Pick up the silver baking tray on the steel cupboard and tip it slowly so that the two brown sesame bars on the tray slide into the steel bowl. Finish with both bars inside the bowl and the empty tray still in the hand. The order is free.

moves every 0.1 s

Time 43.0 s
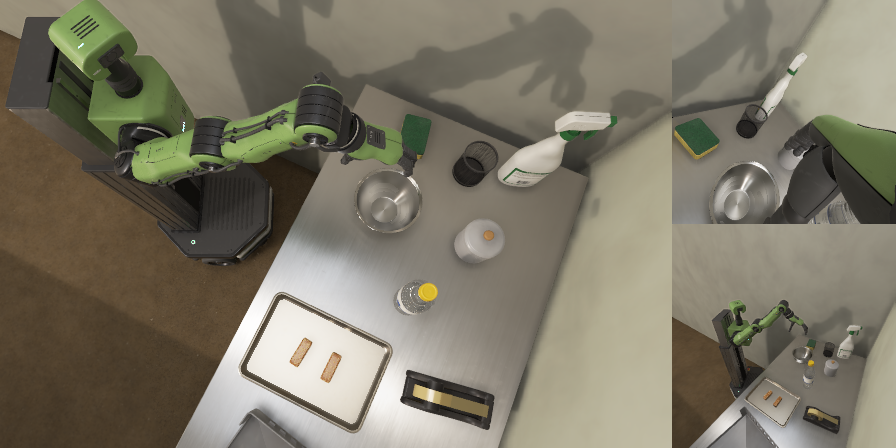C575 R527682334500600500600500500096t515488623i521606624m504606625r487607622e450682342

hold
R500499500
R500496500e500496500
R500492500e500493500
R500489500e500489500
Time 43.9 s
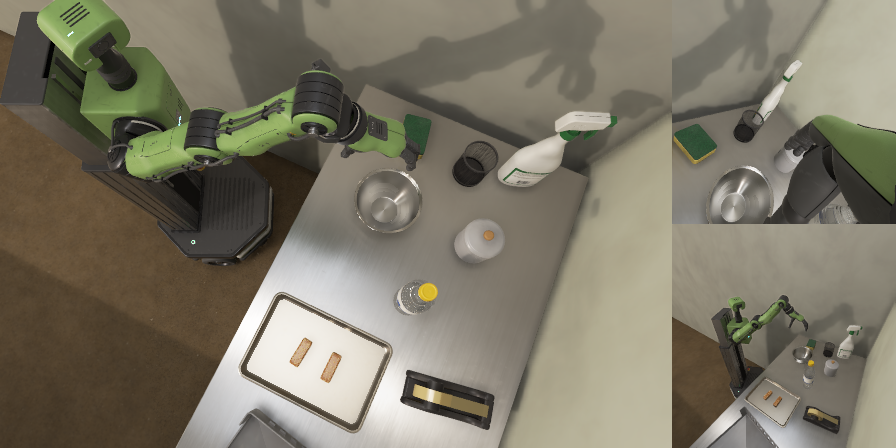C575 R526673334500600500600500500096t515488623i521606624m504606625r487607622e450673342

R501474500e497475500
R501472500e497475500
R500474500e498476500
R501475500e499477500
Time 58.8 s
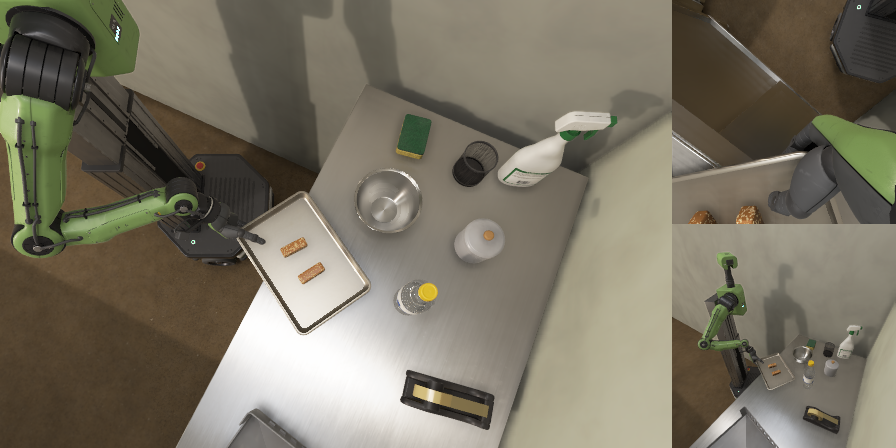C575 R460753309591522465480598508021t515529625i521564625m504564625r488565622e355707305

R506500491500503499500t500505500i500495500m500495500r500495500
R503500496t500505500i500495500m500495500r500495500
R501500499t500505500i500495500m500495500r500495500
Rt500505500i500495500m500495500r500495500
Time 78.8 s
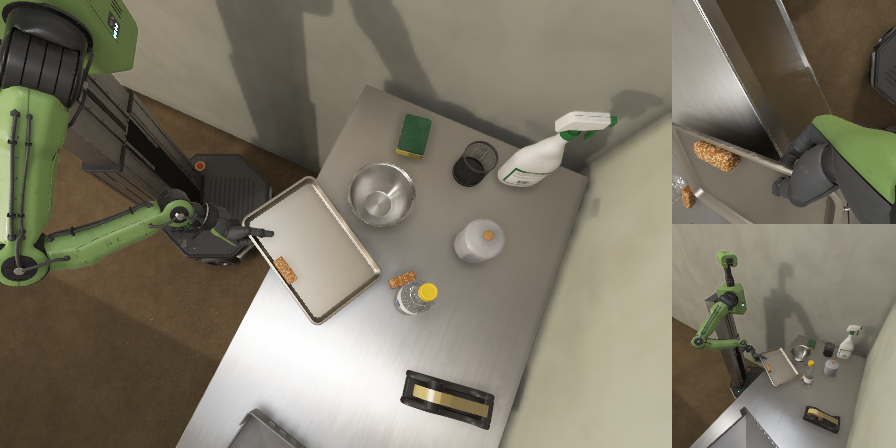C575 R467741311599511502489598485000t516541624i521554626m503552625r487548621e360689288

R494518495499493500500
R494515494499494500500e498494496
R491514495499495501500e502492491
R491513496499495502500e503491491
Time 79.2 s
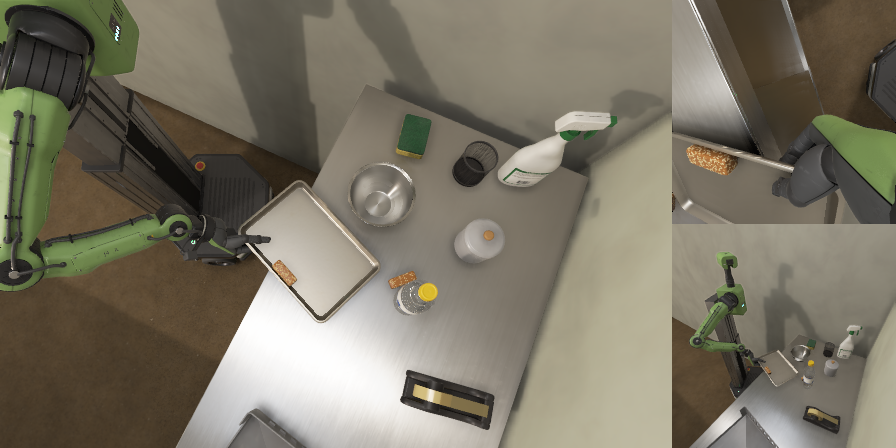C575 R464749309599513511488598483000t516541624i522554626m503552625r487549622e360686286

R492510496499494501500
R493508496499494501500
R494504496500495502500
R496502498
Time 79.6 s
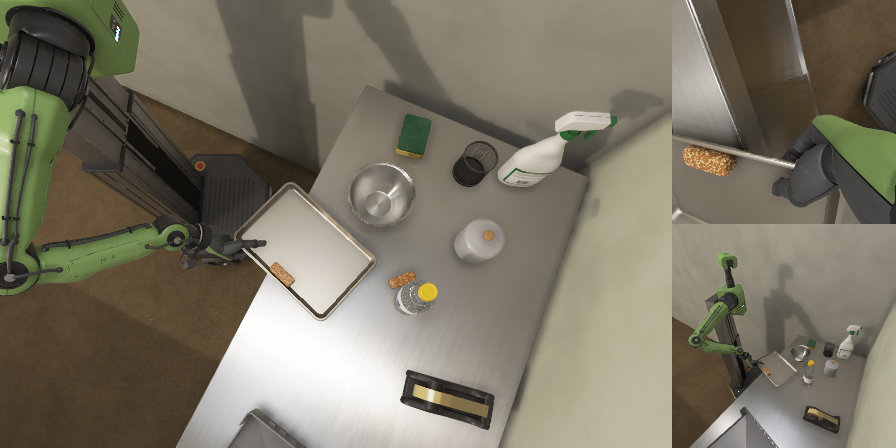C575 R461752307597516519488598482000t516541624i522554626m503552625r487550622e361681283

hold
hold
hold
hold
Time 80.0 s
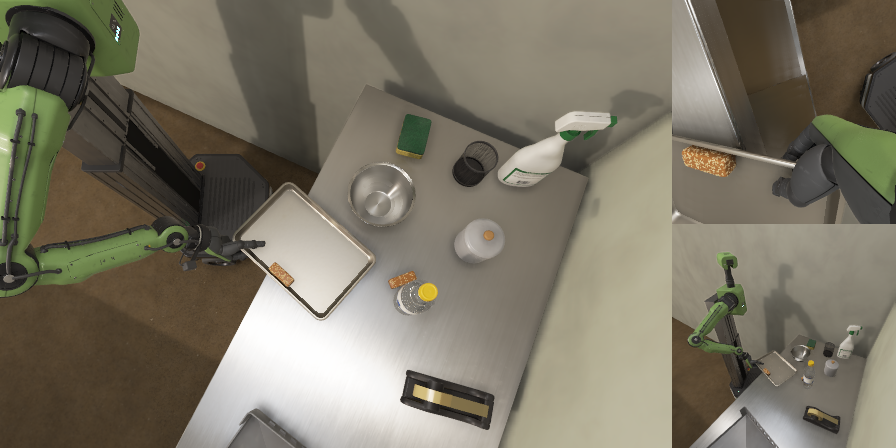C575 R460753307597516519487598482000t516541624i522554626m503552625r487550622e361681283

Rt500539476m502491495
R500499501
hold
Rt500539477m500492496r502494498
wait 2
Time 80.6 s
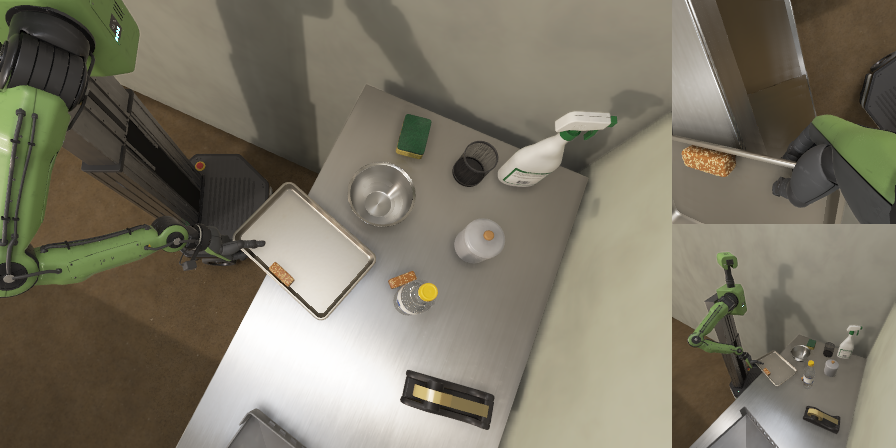C575 R460753307597516519487598482000t516541624i522554626m505552626r488550622e361681283

R500500501t499521491i498483493m500496498r500497498
Rt499500500i500499500m501500500r499500500
Rt500499500i500501500m500501500r500502500
Rt500498500i500502500m500502500r500503500
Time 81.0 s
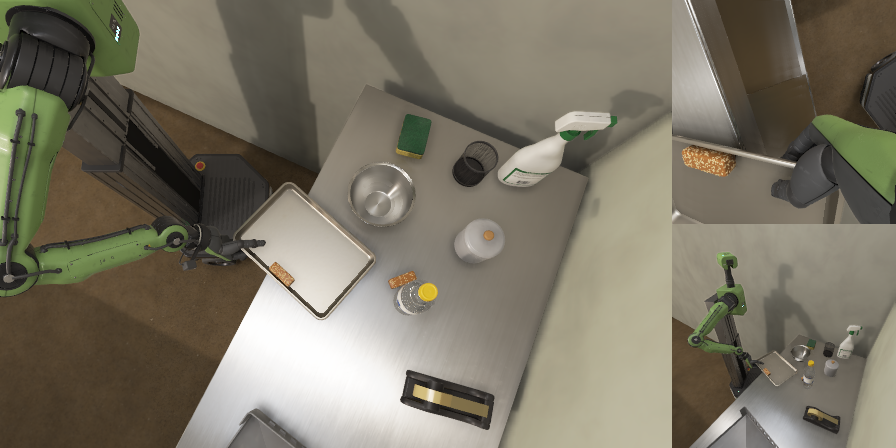C575 R460753308597516519487598482002t516539624i522556626m505554626r487552623e361681283

Rt500497499i500503499m500503499r500504500
Rt499492500i500507499m500509499r500510499
Rt499484500i500515498m500516499r500521500
Rt500479501i500524498m499520499r501521499
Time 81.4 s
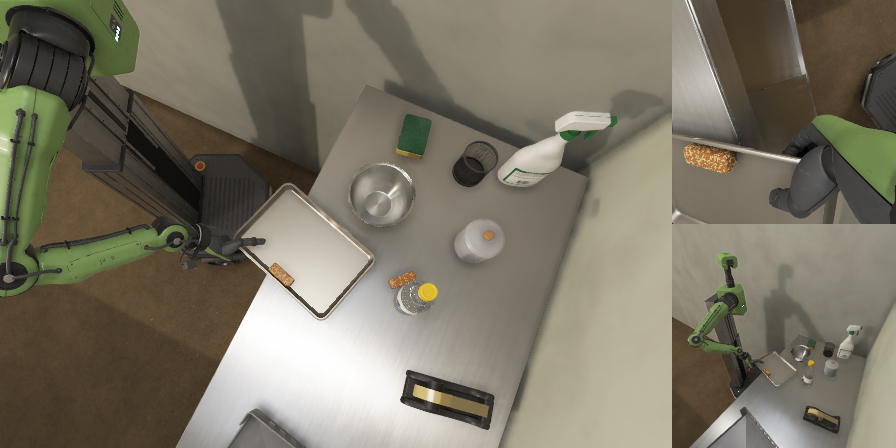C575 R460753308597516519487598482026t515527624i522569625m505568625r487568622e361681283

Ri499516500m499516500r501513499
Rt500491500i499506500m499508500r500507499
hold
Ri500498500
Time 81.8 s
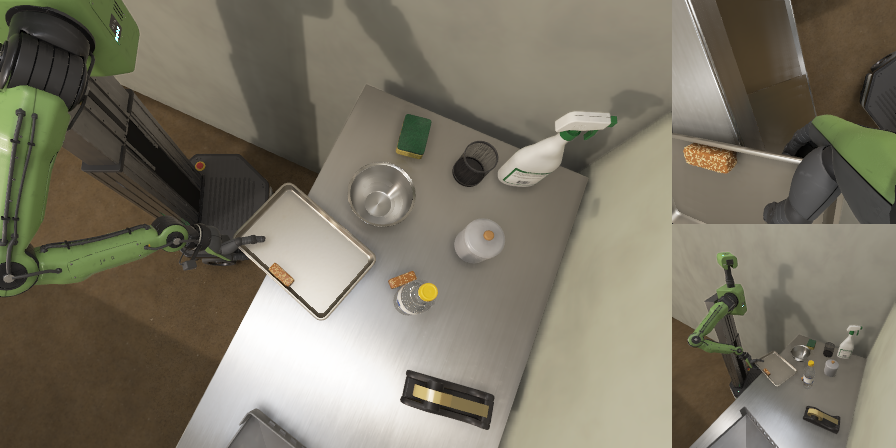C575 R460753308597516519487598482049t515515624i521579625m504579625r487579621e361681283

hold
hold
R500500500
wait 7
R499500500501502501500
R496500499502507503500
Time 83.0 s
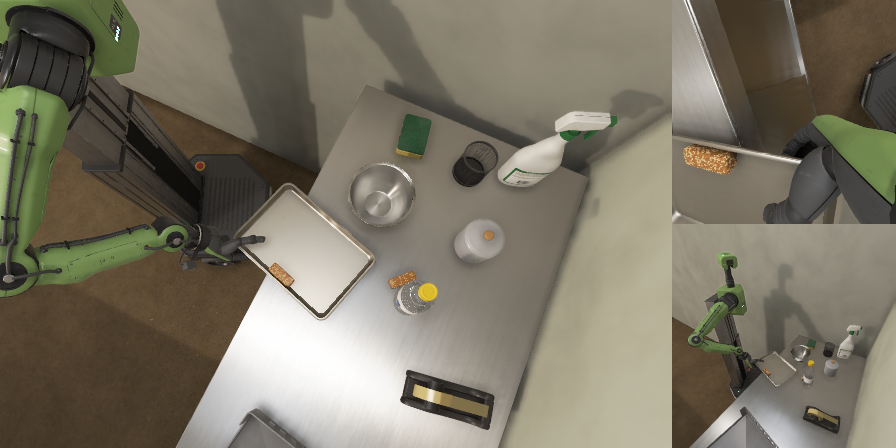C575 R460753307597516519487598482049t515515624i521579625m504579625r487579621e361681283

R492499498502513505500
R488498496503518506500
R484498494503522507500
R480498492502524507500
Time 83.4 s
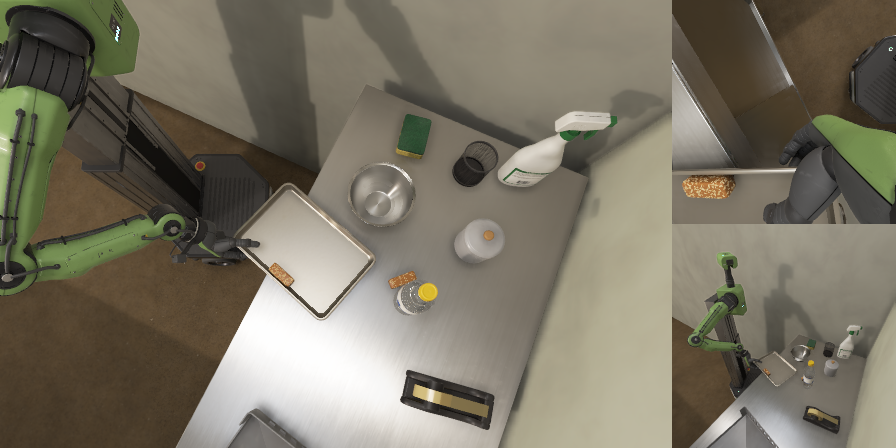C575 R455752305597524494475596491049t515515624i521579625m504579625r487579621e359682284

R478497491500525506500
R477497490499525506500
R480492489497522506500t500499500i500501500r500501500
R486481488493518505500
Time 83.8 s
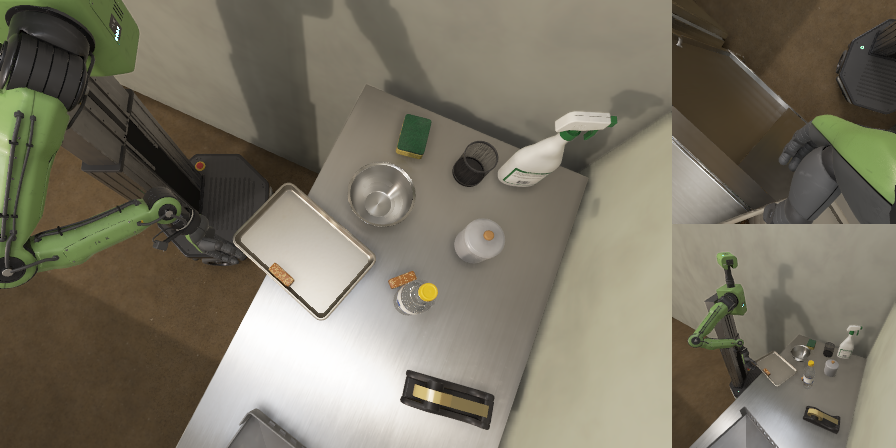C575 R445751299586532461465594501049t515515624i521579625m504579625r487579621e356686287

R495472490492517502500i500502500m500501500r500502500
R504467493496519496500t500499500
R512468499501519489500t500498500m500502500r500502500
R520471505506518484500
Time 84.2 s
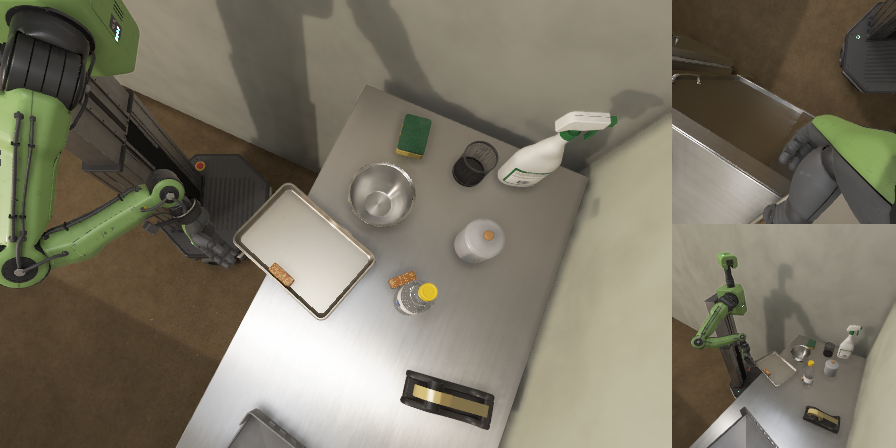C575 R445738295574526438470595505052t515513624i521581625m504580625r487581621e361691288

R523477507510518481500i500501500m500502500
R522485505512518481500t500499500
R521492502512517483500t500497500i500503500m500503500r500503500
R523495501513517483500
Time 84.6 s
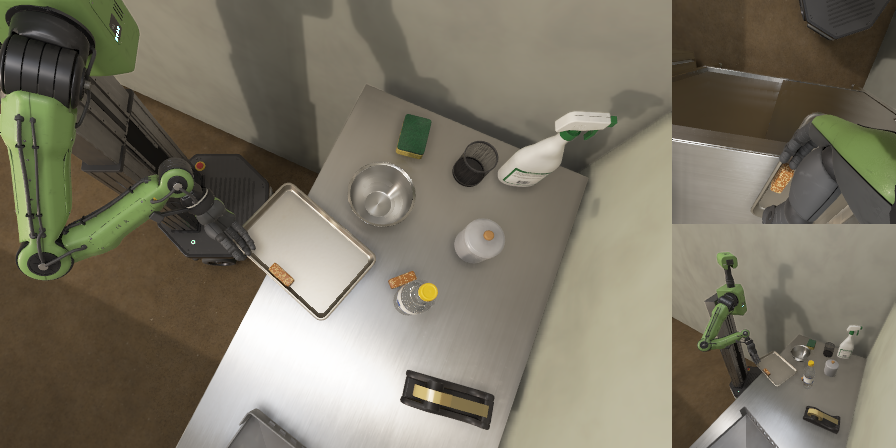C575 R454731297561520423501597525056t515511624i521582625m504583625r487583621e366700293

R527495501514517482500t500496500i500504500m500504500r500504500
R531495501514516482500
R534497500514515482500t500496500i500504500m500504500r500504500
R537500498515515483500
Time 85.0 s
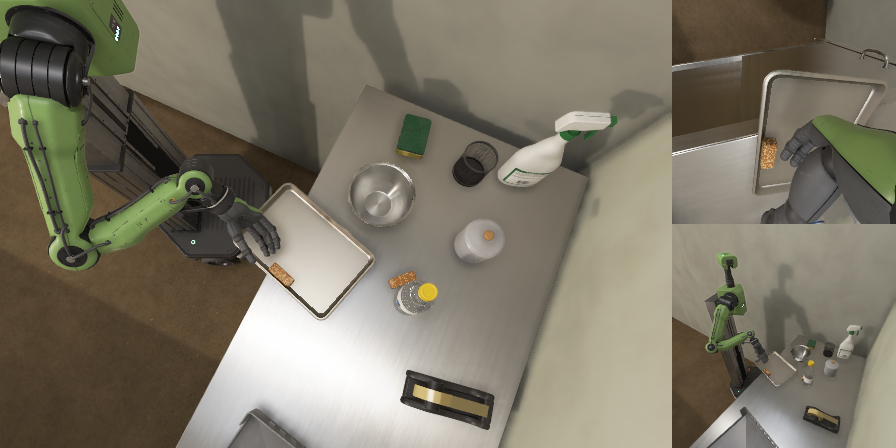C575 R466729297546523414534585541064t515507624i521586625m504587625r487587621e375709300

R542501496515515483500t500495500i500505500m500505500r500505500
R547502495516515483500
R551502495516514483500t500494500i500505500m500505500r500505500
R555502494516513484500
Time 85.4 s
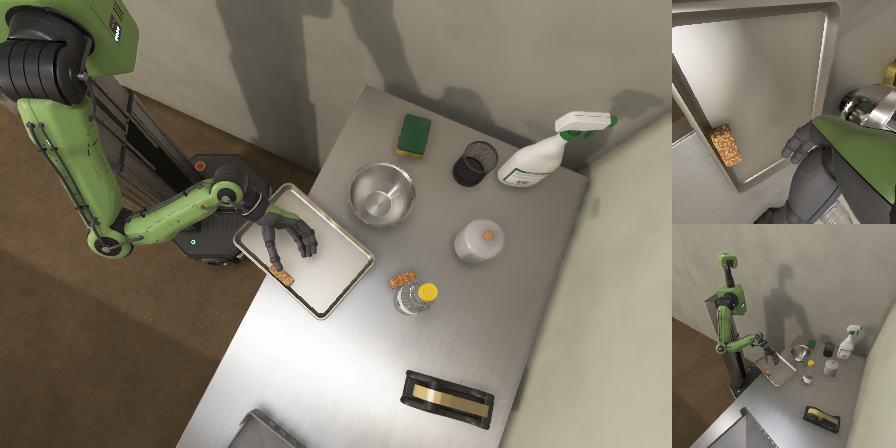C575 R486730294532534412563562547075t515502625i521592625m504592625r487592621e390717308

R557502493516512485500t500495500i500505500m500505500r500505500
R557502493515511486500
R557503493514510488500t500495500i500505500m500505500r501505500
R556505494514508489500
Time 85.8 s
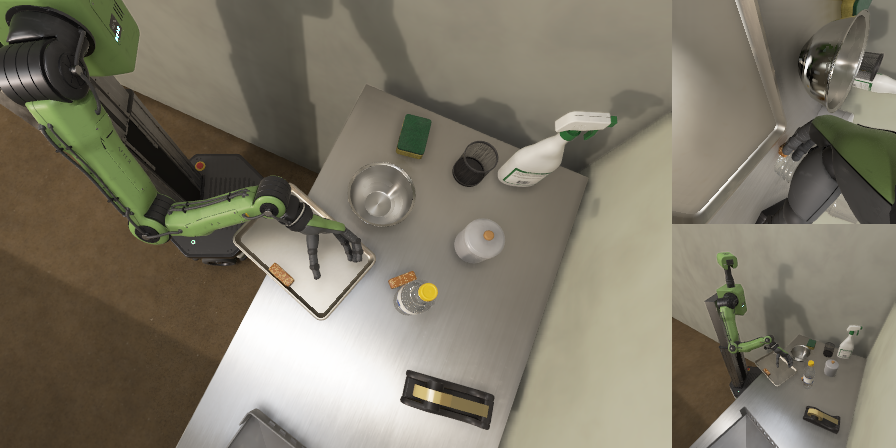C575 R510731291525548416582536545086t515496625i521597625m504597625r487598621e411718316

R555505494513507489500t500495499i500504500m500505500r500505500
R551505495512507490500i500503500
R547505496511506492500t500498500
R542505497510505492500
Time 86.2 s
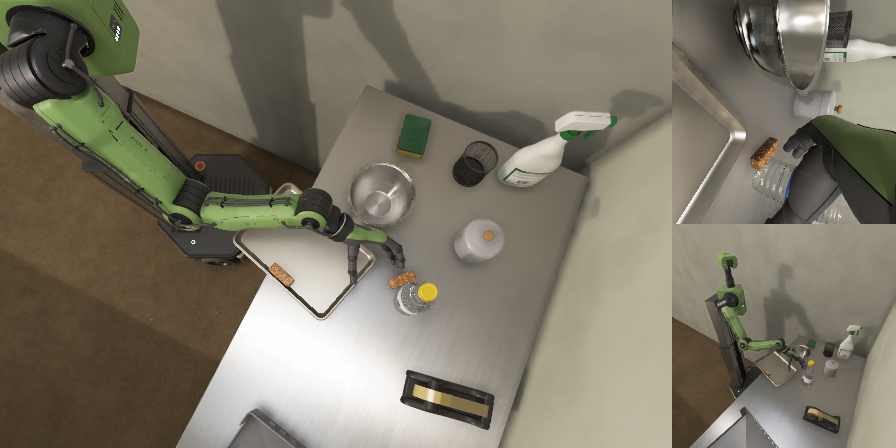C575 R532734288524560423590516540096t515491624i521602625m504602625r487602621e429712322

R536504497509505493500
R530503496508504494500
R524502496506503495500
R516501498504502496500
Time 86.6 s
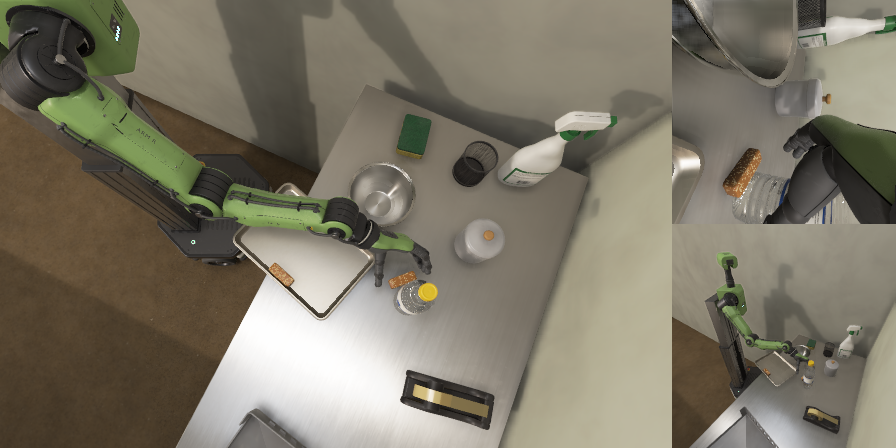C575 R546735287524566429594503535096t515491624i521602625m504602625r487603621e441705325

R508500499503501498500
hold
R500500500500500500500
hold
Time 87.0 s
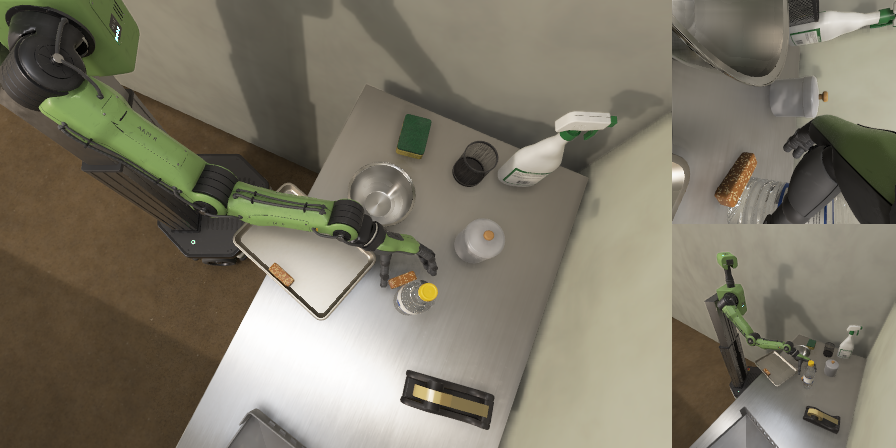C575 R548735286525568431594500534096t515491624i521602625m504602625r487603621e443703325

hold
hold
hold
R500501500
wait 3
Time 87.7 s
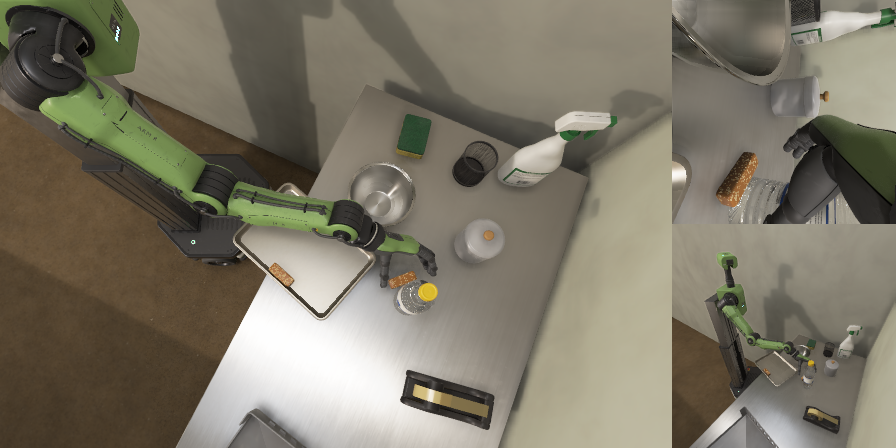C575 R548736286525568431594500534096t515491624i521602625m504602625r487603621e443703325

R500505500500500499500t500501500i500499500m500499500r500499500
R500511500t500502500i500498500r500498500
R500516500500499499500t500505501i500496501m500498500
R500517500498498498500t500502500i500498500m500497500r500498500
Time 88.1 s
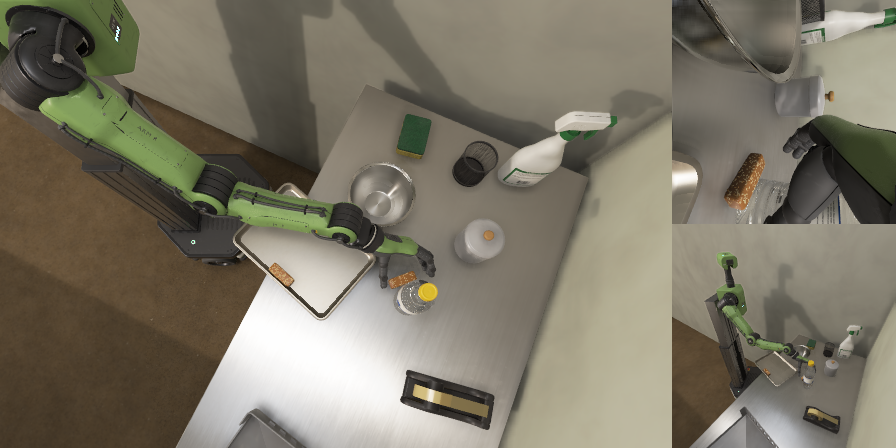C575 R548740286526567431594499534091t515494624i521600625m504601625r487601621e443703326

R499516501498498498500t500504501i500497501
R499515501499498498500t500501500i500499500m500498500r500498500
R500513500500500498500t500503500i500498500
R500512500502501499500t500500499m500498500r500498500
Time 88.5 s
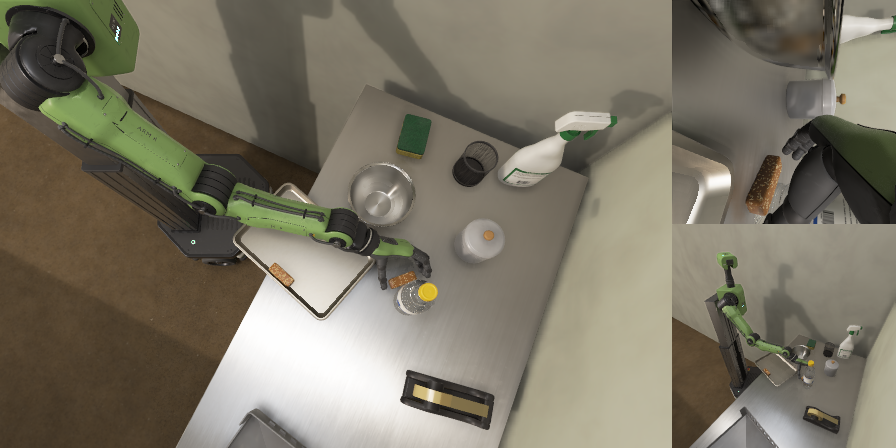C575 R548747286530566431593497537085t515497625i521597626m504598625r487599621e442705326

R501509500t500502500r500498500
R500507500501501500500t500499500i500501500m500499500
hold
hold
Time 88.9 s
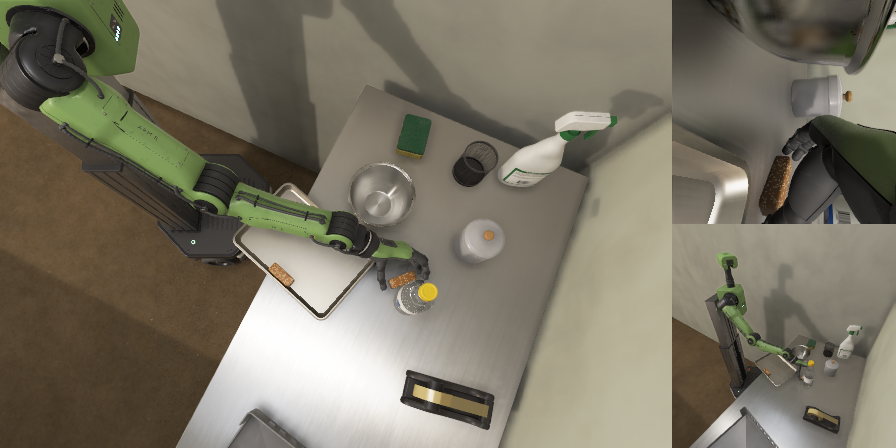C575 R548750286529567432593496536084t515498625i521597626m504597625r487597621e443704327

R500500501500500500500t500503500i500497500m500495500r500495500
Rt500511500i500489500m500488500r500488500
Ri500489500m500488501
Rt500508499i500497499m500495500r500495500
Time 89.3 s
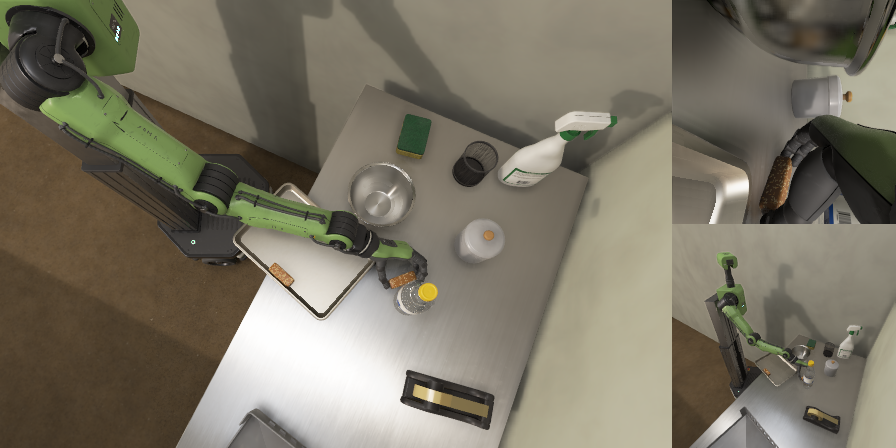C575 R548750286529567432593496536065t515506625i521587626m504586626r487586621e443704327

Rt500502500i500497500m500498500r500498500
Rt500499500i500499500r500496500
Rt500504500i500496500m500496499r500494500
Rt500508500i500495500
Rm500497500
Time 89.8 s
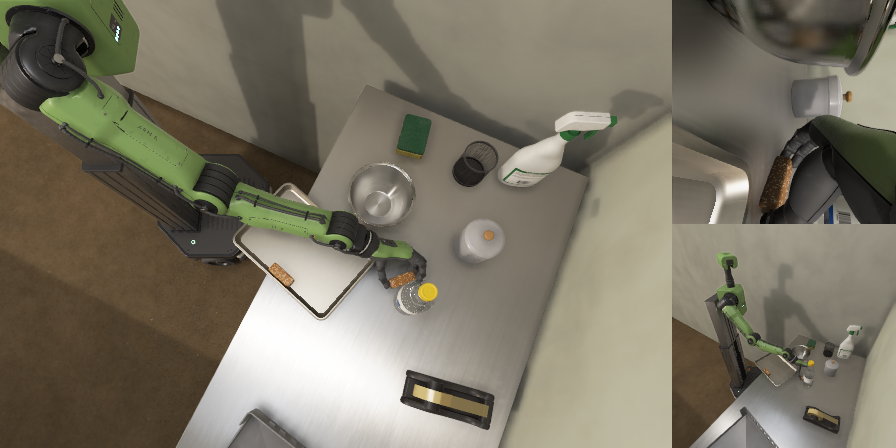C575 R548750286529567432593496536063t515507624i521586625m504584625r488580621e443704327

Rm500497500
Rr500499500
hold
hold
Rt500507500i499495500m500497500
hold
hold
Rt500508500
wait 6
Rr500499500
hold
hold
hold
Ri500495500
Rm500497500
hold
hold
hold
hold
hold
R500493502499500501500
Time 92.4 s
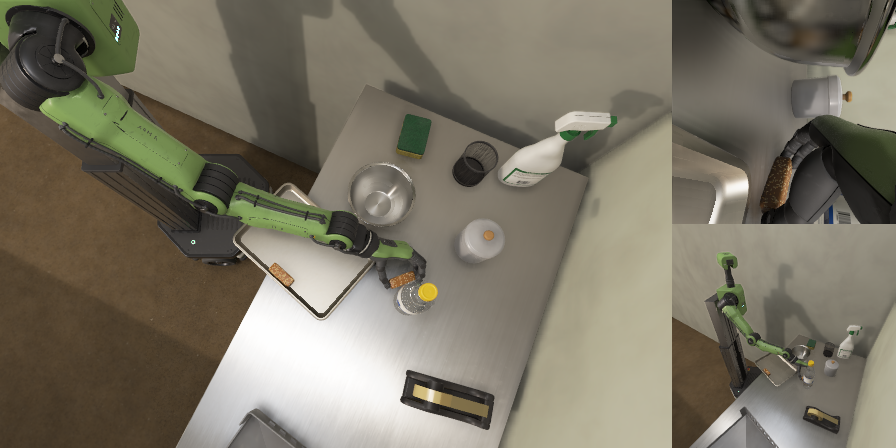C575 R548750286529567432593496536062t515508625i521586625m504583626r488579621e443704327

R499487503499499502500
R497482503498500501500
R494480503
R487482506500501501500
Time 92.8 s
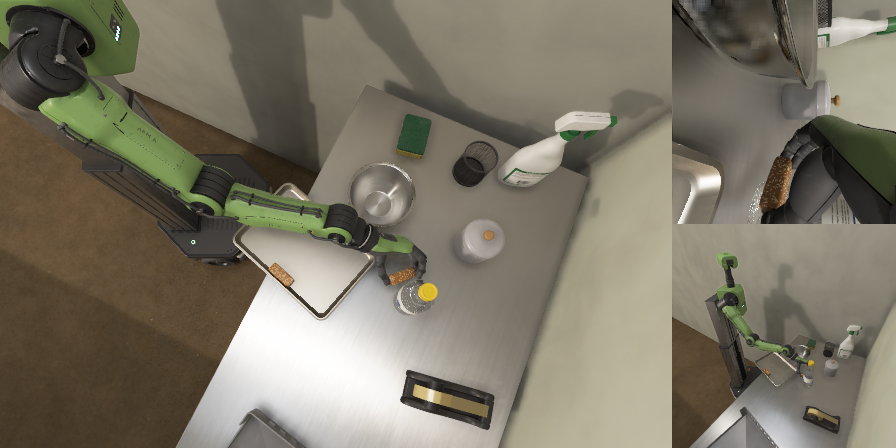C575 R547742288528566431593498536062t515508625i521586625m504583626r488579621e440706326

R480486509502502502500
R472490509505505503500
R466492507507508504500
R461494503508511504500
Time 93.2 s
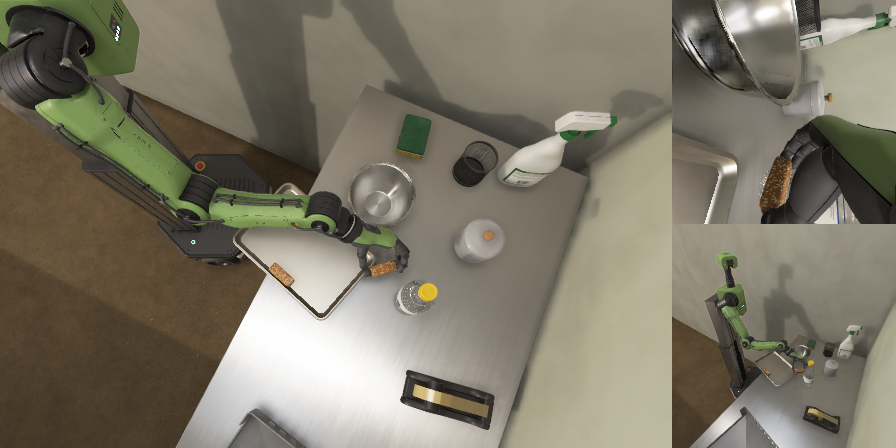C575 R536738291521571433596500530062t515508625i521585625m504583626r488579621e431712324

R458496501509513503500
R456498502511515502500
R456500503511517502500
R457501504512518501500
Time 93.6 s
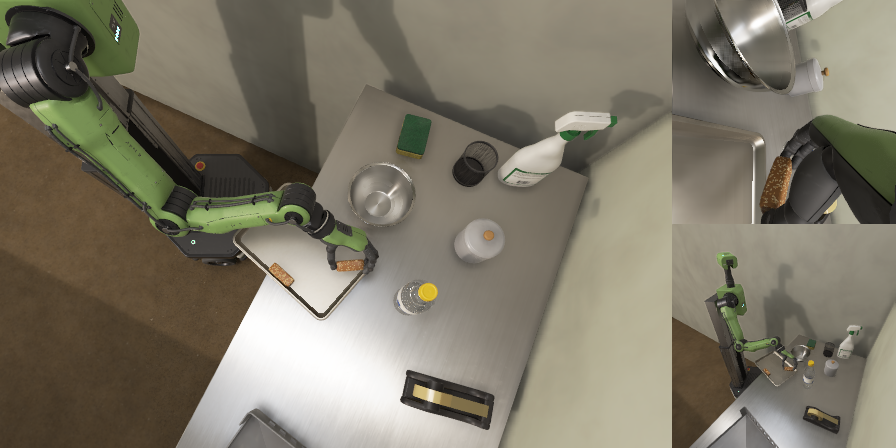C575 R514737293503583444600500505062t515508625i521585625m504583626r488579621e420716318

R458502505511519500500
R459504505511520500500
R461506505511520500500
R464508505510520499500
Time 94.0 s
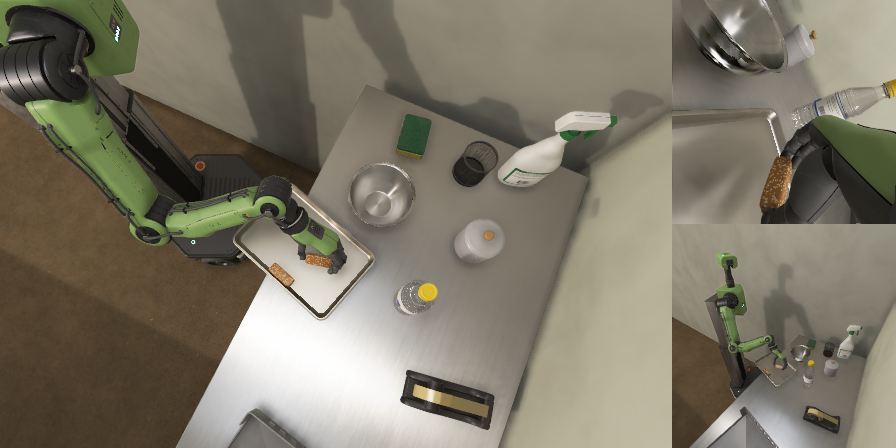C575 R498739296491590457598500480062t515508625i521585625m504583626r488579621e409717314

R467509505509519499500
R473507504508517498500
R480505503506514497500
R487503502504510498500
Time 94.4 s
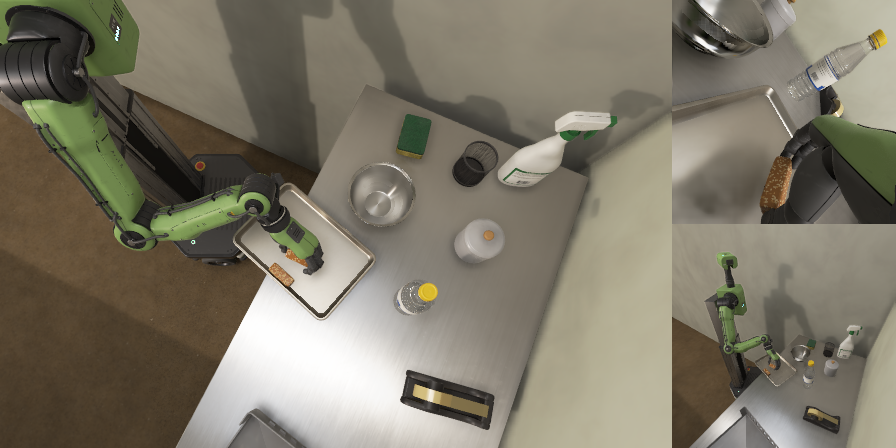C575 R486743298486595471590500456061t515508625i521585625m504583626r488579621e401718311

R492502502503507499500
hold
R499500501
R500500500500500500500
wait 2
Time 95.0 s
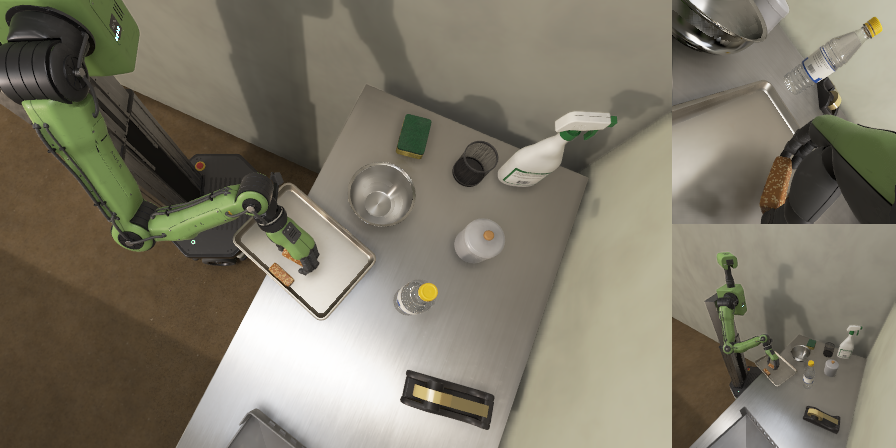C575 R484743299485595474587500450061t515508625i521585625m504583626r488579621e400718311

R500503500
R500506500501500499500
R500508501
R499508501
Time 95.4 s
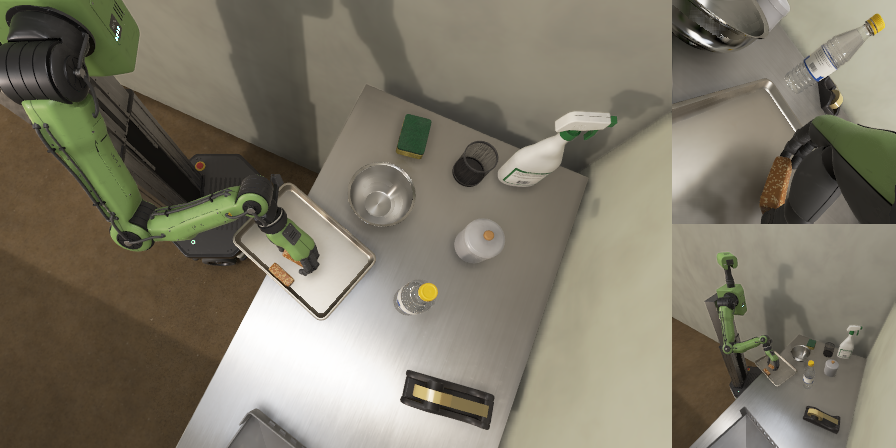C575 R484745299486596475587500450061t515508625i521585625m504583626r488579621e399718311

R500507500
R500505500
R500503501500500499500
R500502501
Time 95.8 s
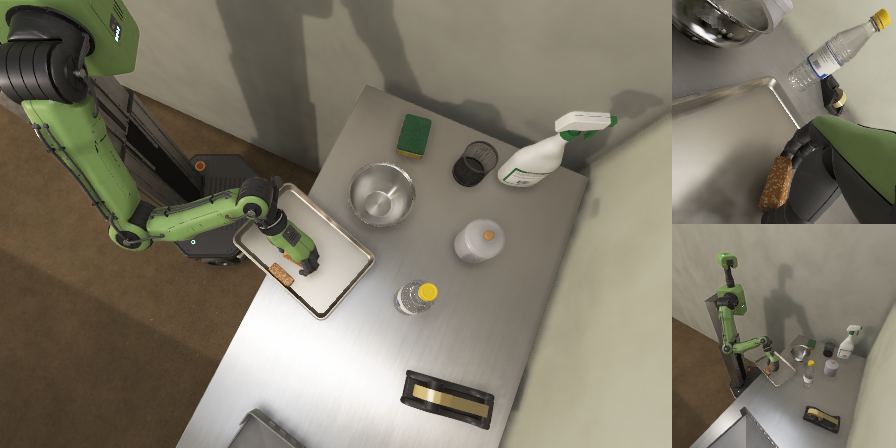C575 R484748299486596476587500450061t515508625i521585625m504583626r488579621e398718311

R500502500500500500500t501504500i500498500m501500500r500503500
Rt500498500i500504500m500506500r500510501
Rt500493500i500507500m500509500r500514500
Rt500493500i500507500m500508500r500511500
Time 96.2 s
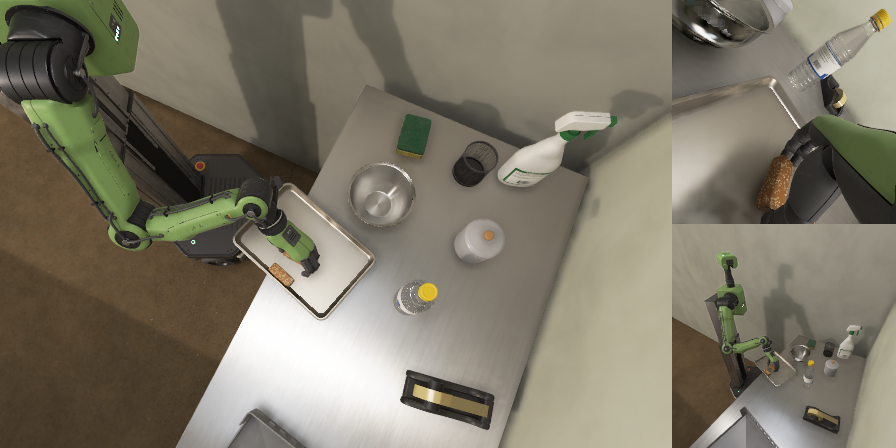C575 R484748299486596476587500451069t515505625i521589625m504589626r488588622e397718311

Ri500504500
hold
hold
hold
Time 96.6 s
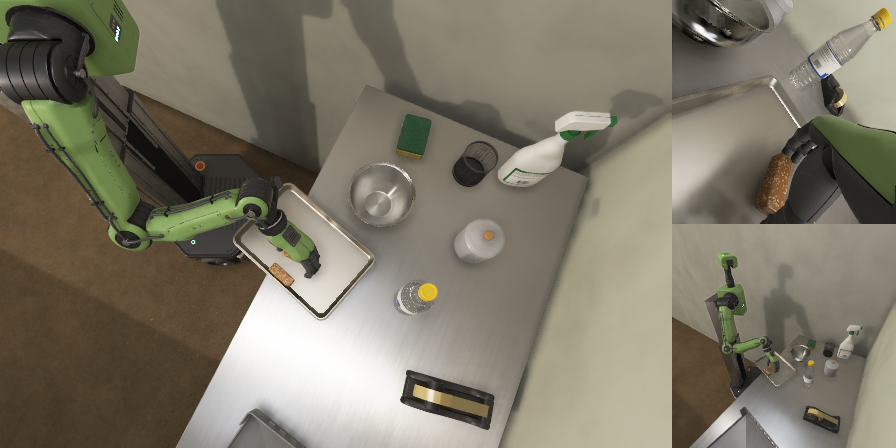C575 R484748299486596476587500450078t515500624i521593625m504593626r487593622e397718311

hold
R500498500
R500492500
R499485501499501499500
R496483504500503497500
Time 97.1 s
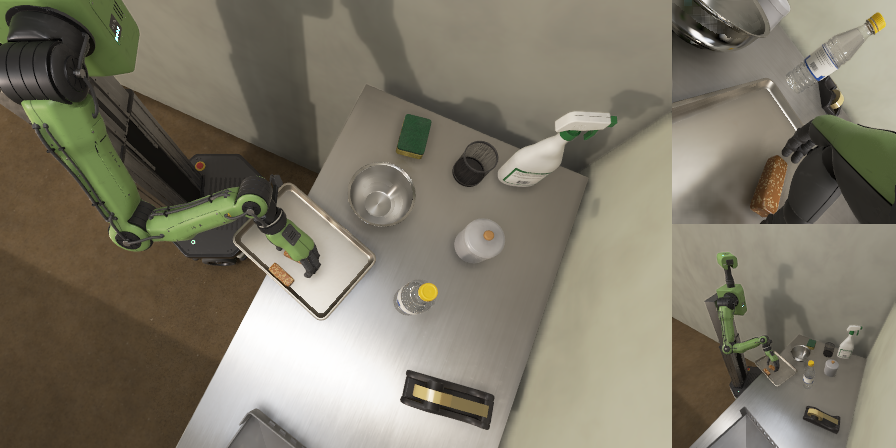C575 R483745299487596475587499450078t515500624i521593625m504593626r487593622e398718311

R491485508502506494500t500504500i500496500m500497500r500497500
R480492517506510491500i500498500m500499499
R471498525509510490500t500502500i500498500m500497500
R468501530506500496500t500504500i500495500m500495500r500496500
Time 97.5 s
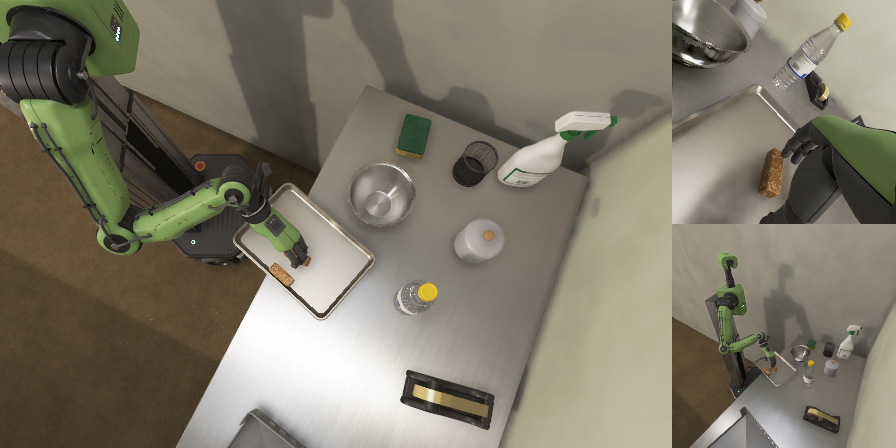C575 R476741306496599484579494440073t515503624i521591625m504591625r488591622e390717309

R470501532500487504500i500498500m500499500r500495500
R477501528494477510500t500502500i500498500m500497500r500498500
R484500523490472514500t500504500i500495500m500495500r500496500
R488499519488470515500t500501500i500499500m500499500
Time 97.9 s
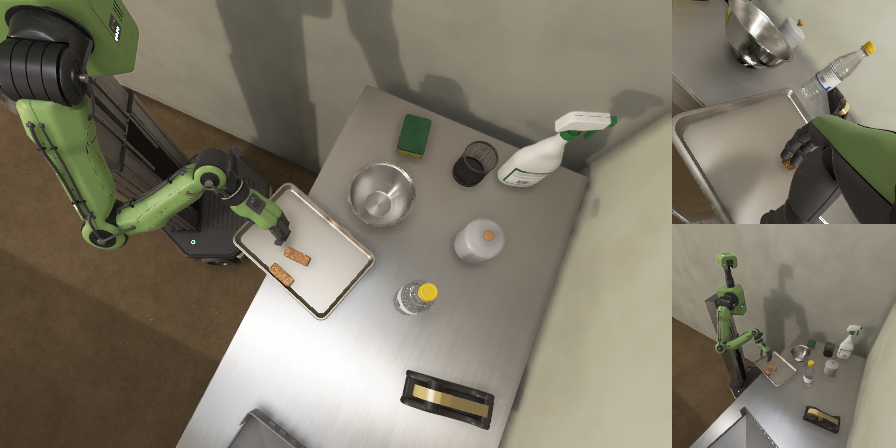C575 R465741317490596475594501465065t515507624i521586625m504586625r488586622e382720313

R489498518488470514500t500506500i500497500m500499500r500496500
R488497517488469514500t500500499i500499500
R488497517488469514500t500504500i500497500m500497500r500498500
R488497518489469513500t500502500i500497500m500497500
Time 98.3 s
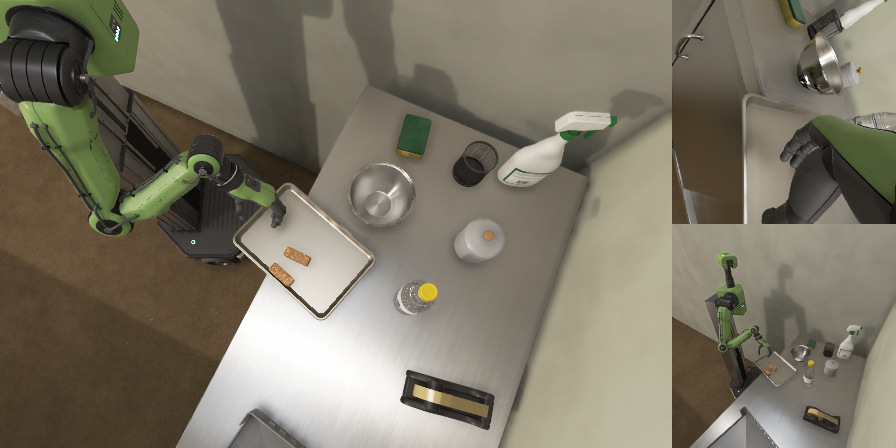C575 R460739324487587453598519509059t515510624i521584625m504585625r488583622e382724322

R488498518489468513500t500504500i500498500m500499500r500499500
R486501517490468513500t500508500i500496500m500498500
R485503516490469513500t500502500i500499500m500499500r500498500
R485505514490468512500t500505500i500496500m500497500
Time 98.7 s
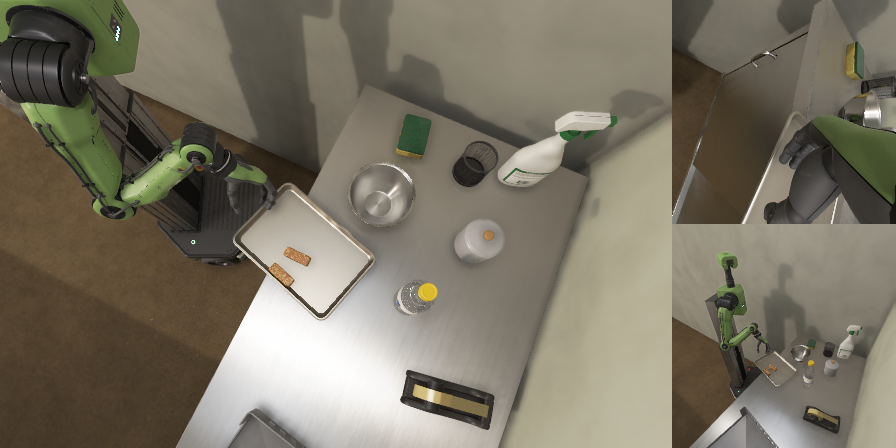C575 R455739330498577437579540547050t515516624i521580625m504582625r488581622e379728332

R487508512490468512500t500498500i500499500m500497500
R489511508490468511500
R491513505489467510500t500499500i500499500m500499500r500499500
R493514501488467509500i500499500m500498500
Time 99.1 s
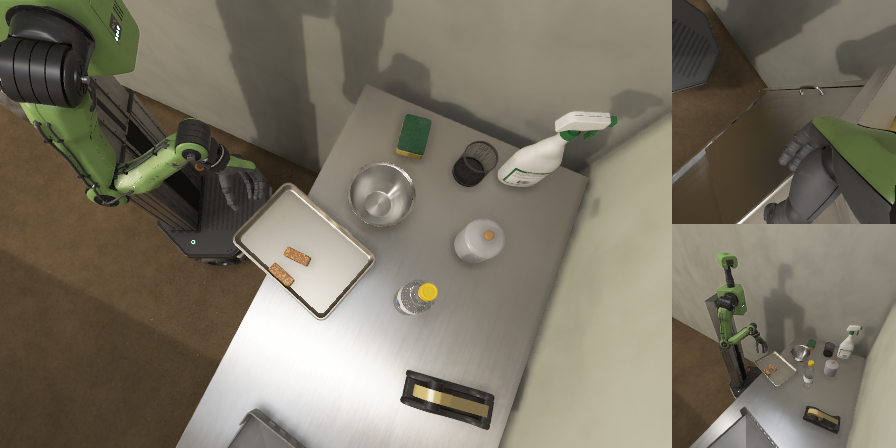C575 R451743334516569430547558567049t515515624i521579626m504580625r488580622e373729340

R493514498487468508500t500500501m500499500r500498500
R496513496487468505500t500505500i500497500m500498500
R499510495486467503500t500502500i500498500m500498500r500498500
R501506494485468501500t500504499i500497500
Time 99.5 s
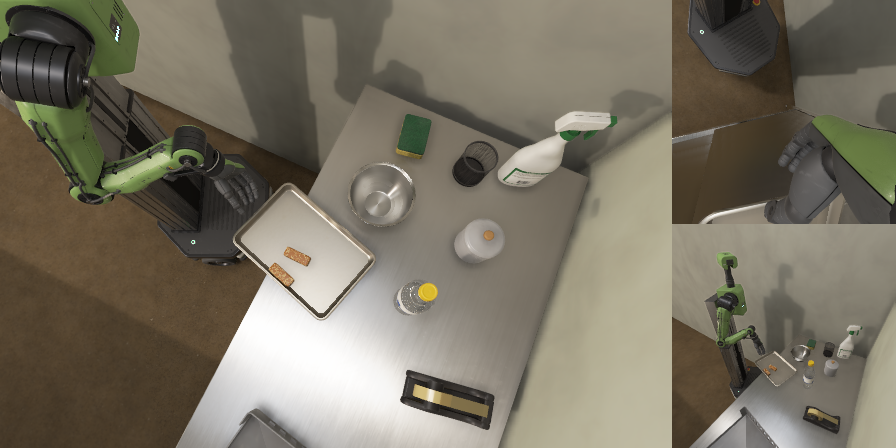C575 R450748332548557433502576565044t515518625i521576626m504577625r488578622e364727340

R502504495485468499500t500499500i501500500
R501505495484468498500i500501500
R499506495484468498500i500501500
R498506495483468497500
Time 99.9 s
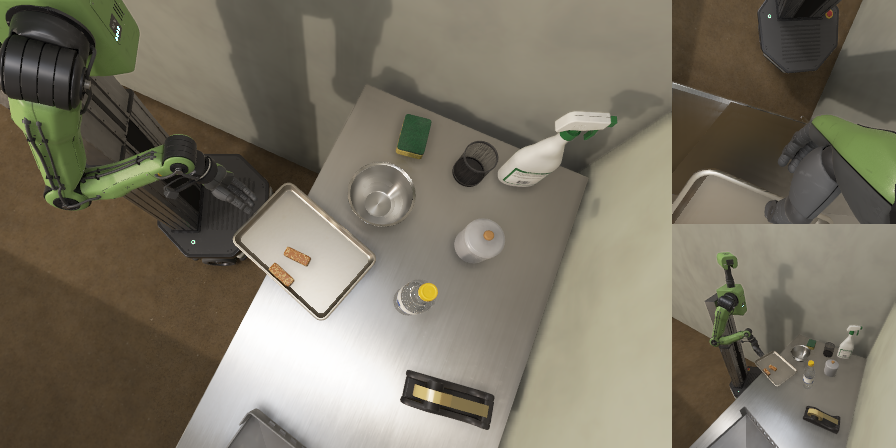C575 R451750331574543449480587545044t515518624i521576626m504577625r488577622e354722334

R497506496483469496500
R497506498485471495500
R497505499487475495500
R497503500490482497500
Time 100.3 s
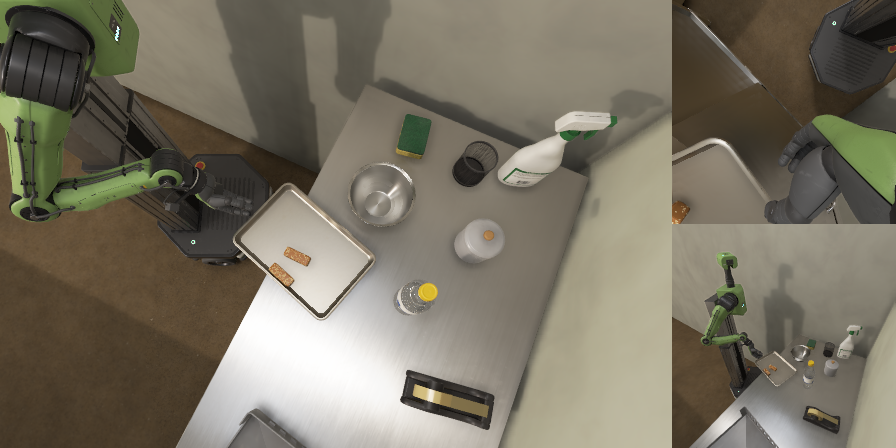C575 R451752331594528481473596508044t515518625i521576626m504577625r488577622e344713325

R498501501494489498500
R499501501497494499500
hold
hold
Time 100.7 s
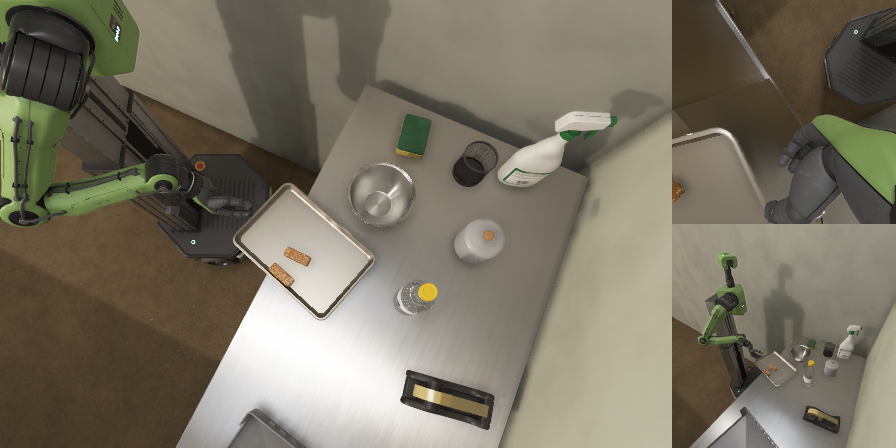C575 R450752331596525490475597499044t515518625i521576626m504577625r488577622e342710322

hold
R505499495500501499500
R511499491500502498500t500505500i500495500m500496500r500495500
R516501487500503498500m500495500
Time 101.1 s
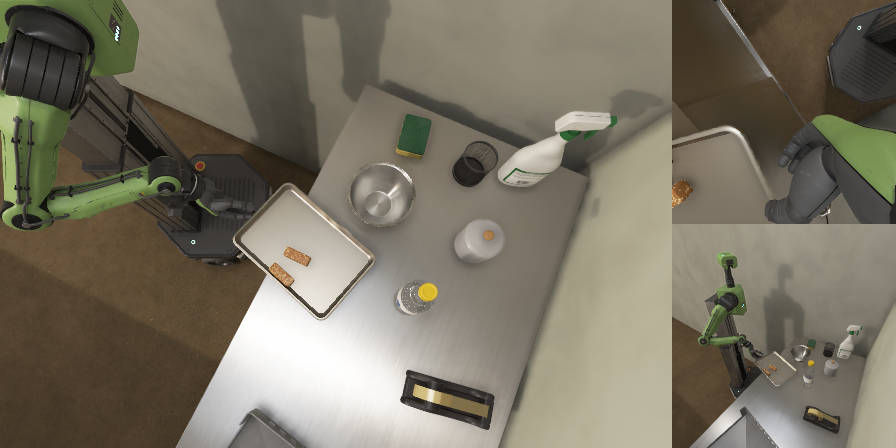C575 R453752329597523488477597500039t515520625i521574626m504574625r488575622e344710320

R518502484499503498500t500505500i500494500m500495500r500494500
R518501484499503497500t500505500i500494500m500495500r500494500
R517501485500503497500t500504500i500494500m500495500r500494500
R516501486499503497500t500505500i500494500m500495500r500494500
